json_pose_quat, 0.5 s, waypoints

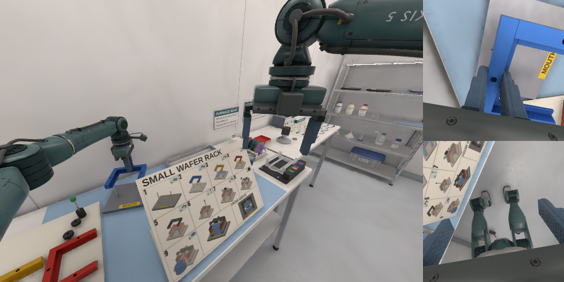R 413 -56 376, 0 0 -100, 0 -100 0, 110. L 561 501 126, 0 0 -100, -90 -44 0, 17. Base. Camera 119 20 518, 88 19 -44, 21 -98 0
{"right": {"position": [0.413, -0.056, 0.376], "rotation": [0.000, -1.000, 0.000, 0.000], "gripper": 0.110}, "left": {"position": [0.561, 0.501, 0.126], "rotation": [0.001, 0.850, -0.527, 0.001], "gripper": 0.017}, "base": [0.000, 0.000, 0.000]}

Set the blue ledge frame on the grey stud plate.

{"right": {"position": [0.413, -0.056, 0.375]}, "left": {"position": [0.561, 0.501, 0.114], "rotation": [0.002, 0.852, -0.524, 0.000], "gripper": 0.000}}
